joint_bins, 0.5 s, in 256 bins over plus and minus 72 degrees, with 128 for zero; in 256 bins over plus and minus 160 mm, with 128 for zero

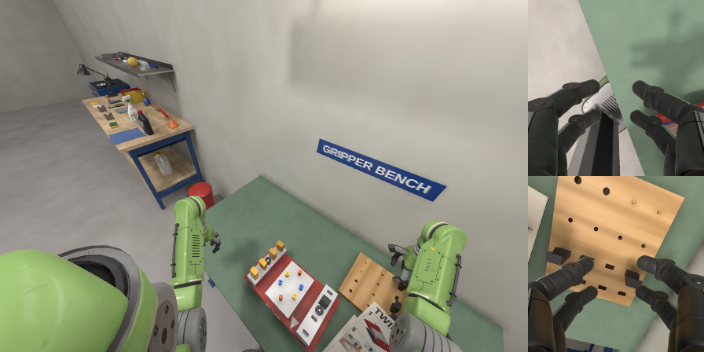R joints 21 15 36 54 131 134 115, 549 -372 183, -1 1 -100, 100 -9 -1, 44, tips 18 -30 147, 18 30 146, -18 30 146, -18 -30 147. L joints 30 -35 77 69 125 142 -130, 377 367 209, 0 0 -100, 71 -71 0, 33, tips 18 24 147, 18 -25 147, -18 -25 147, -18 25 146. Torso joints 845. Base. Camera 114 28 901, 72 25 -64, 33 -94 0

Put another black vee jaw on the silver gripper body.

141 164 87 105 153 85 172 89 128 128 128 128 128 128 128 128 128 128 128 128 128 128 128 128 128 128 128 65 128 128 128 128 128 128 128 128 128 128 128 128 128 128 128 128
